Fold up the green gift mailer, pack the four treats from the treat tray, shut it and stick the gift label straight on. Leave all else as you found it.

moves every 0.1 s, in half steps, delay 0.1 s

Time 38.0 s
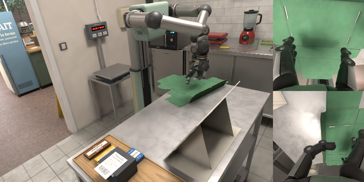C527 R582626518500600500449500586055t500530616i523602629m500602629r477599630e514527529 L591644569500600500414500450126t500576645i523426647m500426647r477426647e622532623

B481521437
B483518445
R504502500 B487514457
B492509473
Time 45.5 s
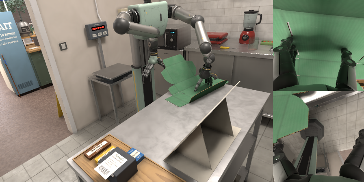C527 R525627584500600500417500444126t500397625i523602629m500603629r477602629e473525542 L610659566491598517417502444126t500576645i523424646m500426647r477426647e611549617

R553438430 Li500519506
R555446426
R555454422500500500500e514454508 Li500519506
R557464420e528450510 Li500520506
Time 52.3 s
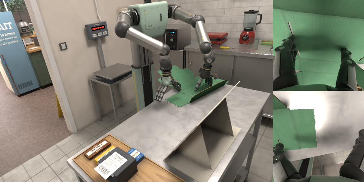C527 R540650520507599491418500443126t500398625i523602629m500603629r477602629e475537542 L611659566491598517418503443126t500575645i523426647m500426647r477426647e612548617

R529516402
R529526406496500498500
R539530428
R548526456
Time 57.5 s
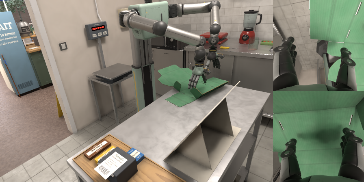C527 R599655558499600500417500444126t500425645i523574647m500574646r477574646e535549567 L643642609500600500417500444126t500575645i523426646m500426647r477426647e659529671

R496528500 L536504554
R496526502 L532504550
R496516500 L520502532e504510530
R494516500i500499500
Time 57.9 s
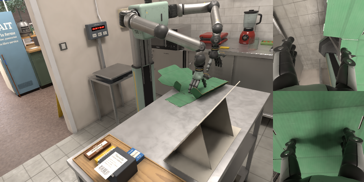C527 R600660558500600500417500444126t500425645i523575646m500575646r477575646e536552570 L651643621500600500417500444126t500575645i523426646m500426647r477426647e661530681

Rr500498501
Rt500499500
hold
Rm500498501r500497501
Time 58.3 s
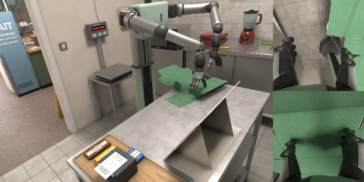C527 R599660558500600500417500444126t500424645i523575646m500575646r477575646e536552570 L651644621500600500417500444126t500575645i523426646m500426647r477426647e661530681

Ri500499501 L498498498
hold
L498498496
Rr500497502
Rt500501501i500499501
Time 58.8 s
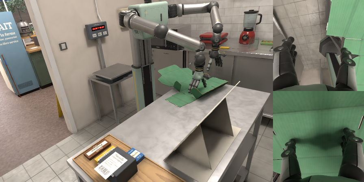C527 R599660558500600500417499444126t500424645i523574647m500574646r477575646e536552570 L651644621500600500417500444126t500575645i523426646m500426647r477426647e661530681

hold
R496514502m500498501
R496512502i500498500r500497501
hold
R496510500r500496501
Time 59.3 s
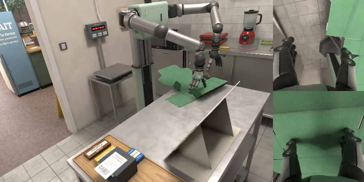C527 R599660558500600500417500444126t500424645i523574647m500574647r477574647e536552570 L651644620500600500417500444126t500575645i523426646m500426647r477426647e661530680

Rt500500499
R496510502
hold
Rt500501500
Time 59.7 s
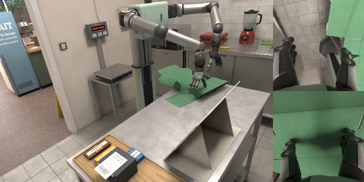C527 R599660558500600500417499444126t500424644i523574646m500574647r477574646e536552570 L651644620500600500417500444126t500575645i523426646m500426647r477426647e661530681

hold
Ri500499501 Lt500502499i500498499m500498499r500498499
Rm500499501 Lt500509495i500491496m500491496r500491496
Lt500519487i500481489m500481489r500481489
Rt500502501 Lt500523483i500477486m500478487r500478487
Lt500520483i500479485m500480486r500480486
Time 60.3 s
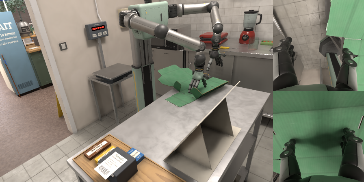C527 R599660558499600499417499444126t500424644i523574647m500574647r477574646e536551570 L651644620500600500417500444126t500586639i523414640m500415641r477414641e661530681

Li500487490m500487490r500487490
Li500494495
Rt500502502r500496502
hold
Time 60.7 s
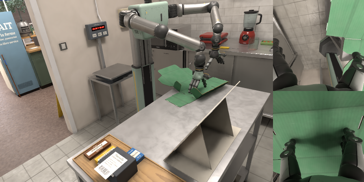C527 R599660558499600499417499444126t500424644i523574647m500574647r477574646e536551570 L651644620500600500417500444126t500600626i523399629m500399630r477399630e661530681

Rm500498500 L494508522
L487524562
L485548572e504536558
Ri500499500 L488576542e498554520
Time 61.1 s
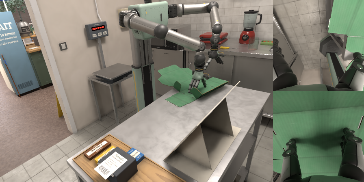C527 R599660558500600500417500444126t500424645i523574647m500574647r477574647e536551569 L649647629500600500417500444126t500601625i523398629m500398629r477398629e662534689

Rt500502500 L488586508e494550478
R496510500 L482574484
L472552476
L462524474
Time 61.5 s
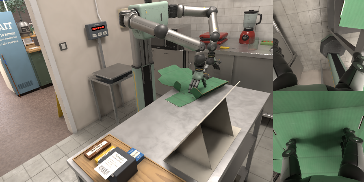C527 R599660558500600500417500444126t500424645i523574646m500574646r477574647e536551570 L647664630500600500417500444126t500601625i523398629m500398629r477398629e660543682

L466494470
L478470462498500500500t500502499
L488452454
R496510502m500498501r500495501 L490444446t500509494
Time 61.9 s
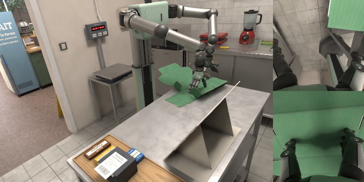C527 R600660558500600499417499444126t500425645i523574646m500574646r477575647e536551570 L641662624500600500417500445126t500598628i523398629m500398629r477398629e659542677

L484452450t500505496
Ri500498501 L468464448t500504496
L456484452
R494510502r500495502 L446504454
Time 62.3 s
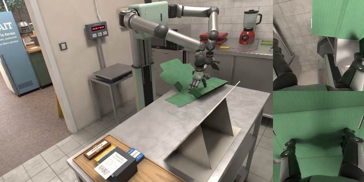C527 R599660558500600500417499444126t500424645i523574646m500574646r477574646e536551570 L636654613500600500417500444126t500603625i523398629m500398629r477398629e657540668

L444522462
L444536472
L456540484
Rm500498501 L470538492
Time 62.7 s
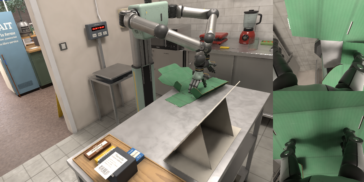C527 R599660558500600500417499444126t500424644i523574647m500574646r477574646e536551570 L625659606500600500417500444126t500602625i523398629m500398629r477398629e653546659

Ri500498501 L486526498
Rr500495503 L496510502t500503496
Rt500502502 L510486504e504484500
L526462508
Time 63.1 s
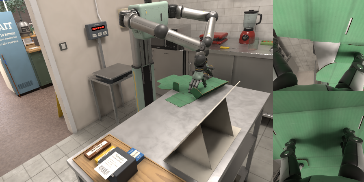C527 R599660558500600499417499444126t500424645i523574647m500574646r477574647e536551570 L623663605499600499417499444126t500602625i523398629m500398629r477398629e652547658

Rm500498501 L544448518t500505495
Ri500498500 L560452531
Rm500499501r500496501 L570464535t500503498
R496510504 L574470527500500498500t500501499
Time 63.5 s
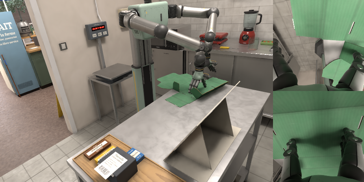C527 R599660558500600500417499444126t500424646i523573647m500573647r477573647e536551570 L634654610500600499417500444126t500602626i523398629m500398629r477398629e657539668

Rt500503500i500499500 L578480499496500496500
L578492463490500492500
Rm500499500 L581500441486500490500
Rt500502500i500499501 L581502433484500490500
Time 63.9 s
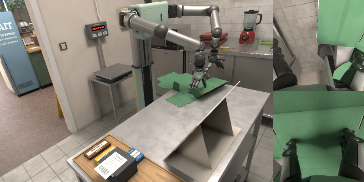C527 R599660558500600500417500444126t500425645i523573646m500574647r477574647e536551569 L651650607504600494417500444126t500602625i523398629m500398629r477398629e659537671

L581504433484500490500
R494510502i500499501 L581506435486500488500
L577516435490500492500
Ri500499501 L575532435494500496500
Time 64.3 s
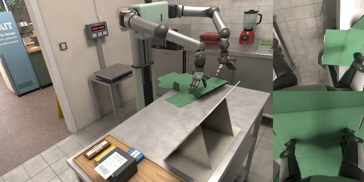C527 R599660558499600499417499444126t500424644i523574647m500574647r477574647e536551570 L670652593510598484417500444126t500602625i523398629m500398629r477398629e656541664

L563540435
L547538436
Rt500503502 L514526442
R494510502m500498501 L478512452
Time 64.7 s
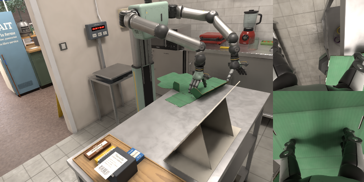C527 R600660558499600499417499444126t500424644i523574647m500574647r477574647e536551570 L682659580510598483417499444126t500602625i523398629m500398629r477398629e648548651

L456496472
L450482498
Ri500499500 L446472516
L448466530t500501499
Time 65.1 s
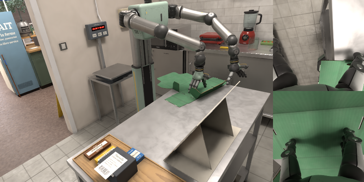C527 R599660558500600499417499445126t500424645i523574647m500575647r477574647e536551569 L675659574511598483417499444126t500602625i523398629m500398629r477398629e646548647

R496510504 L442470524
Rm500497501 L436478509t500502499
Rt500502501r500495502 L432490489
L436502471
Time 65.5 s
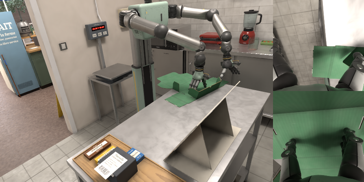C527 R599660558500600500417500445126t500425645i523575646m500575646r477574646e536551569 L663653578512598482417500444126t500602625i523398629m500398629r477398629e651543654

L444514456t500501498
Ri500498501 L456526448
L472530450
Rm500496501 L486530458t500502498
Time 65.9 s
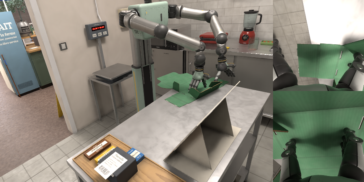C527 R599660558500600500417500444126t500425645i523575646m500575646r477574647e536551569 L651657569511598483417499444126t500602625i523398629m500398629r477398629e644547643

Rt500502501 L496524470
Ri500498500 L500516482
L502500502t500503498
L500476530
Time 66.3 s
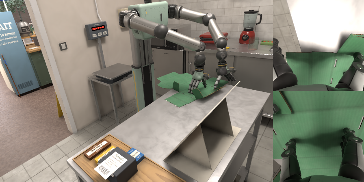C527 R599660558500600499417499445126t500424645i523574647m500574646r477574647e536551570 L651661564510598482417499445126t500602625i523398629m500398629r477398629e640550639

L512460554
Rt500502501i500498501 L535460564e544462552
L549468568t500500499
Rr500495501 L553472566t500499501
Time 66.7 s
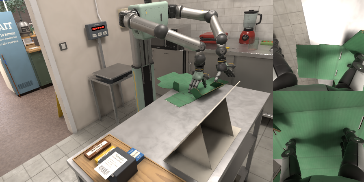C527 R599660558500600500417499445126t500424645i523574646m500574646r477574647e536551570 L655654575511598482417499444126t500604624i523398629m500398629r477398629e650542652

L540482552
Ri500498501 L520490526
Rm500498502r500495502
hold
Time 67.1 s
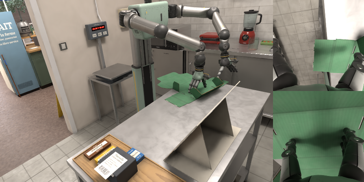C527 R599660558500600500417500444126t500424645i523574646m500574646r477574646e536551569 L663651583511598482417499444126t500603625i523398629m500398629r477398629e654540659

hold
hold
R490468498500528498500t500501500m500497501 L506474508492470506500t500496503i500502502m500502502r500502502
R484426494500556494500 L514448516486440512500t500493506i500507504m500507504r500507504
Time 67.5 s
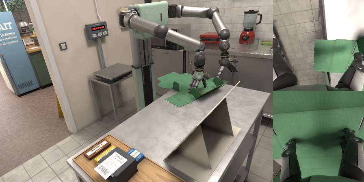C527 R599660558500600500417499444126t500425645i523574646m500574647r477574646e536551570 L663651583511598483417499444126t500603625i523398629m500398629r477398629e654540659

R482398488498568492500i500500501m500500499r500501500 L516434520482428514500t500490509i500510506m500510506r500510506
R482394490498568492500t500499500i500501500m500502499r500504499 L510434520482430516500t500488509i500512507m500512507r500512507
R482394488498568494500 L504436522482428516500t500487509i500511507m500511507r500511507
R480402486500568494500m500502499e476444474 L494442526482430518500t500487509i500511508m500511508r500511508
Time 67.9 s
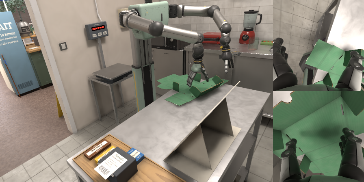C527 R597642556504600497401503487126t500425645i523574647m500572647r477571648e525543558 L666638586511596476454483413126t500595632i523407635m500407634r477407634e659537672

R464424470500570492500e458436468 L472450534482430520500t500490507i500511508m500511508r500511508
R442450454500572492500e438450465 L450456544482432522500t500491506i500512507m500512507r500512507
R426468445502574490500e424468463 L436458549482432524500t500491505i500512505m500512505r500512505
R419472439504576490500 L432456547482432524500t500490504i500512503m500512503r500512503
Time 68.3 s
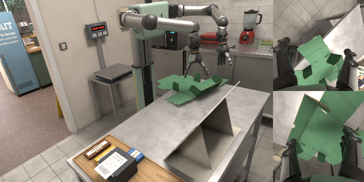C527 R589625550507600493408509539126t500425645i523574647m500574647r477573647e515531551 L661628594511594468507467406126t500582641i523420643m500420643r477420643e661536687

R417476437504578490500 L426462539482432526500t500491503i500510502m500510502r500510502
R429478441502576488500 L422472529482432526500i500510501m500510501r500510501
R472486446502578488500e470486492 L416482515482432528500t500496500i500510500m500510500r500510500e500502504
R518496454504578486500e514494502 L410488503482436530500t500495500i500511500m500511500r500511500
